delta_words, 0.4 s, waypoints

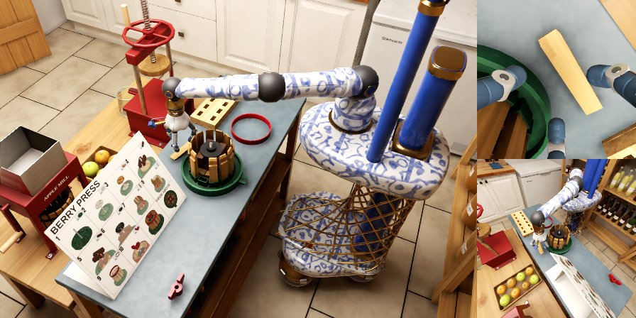R -206 1081 1075, -1 100 2, 16 -2 99, 61, tips 0 -38 147, 34 19 146, -33 19 147. Base. Camera 1164, 1 74 67, 100 -1 0

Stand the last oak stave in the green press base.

R left 2 down 22 tipaway 0 open 1t500500500i501500500m499500500 B500499500
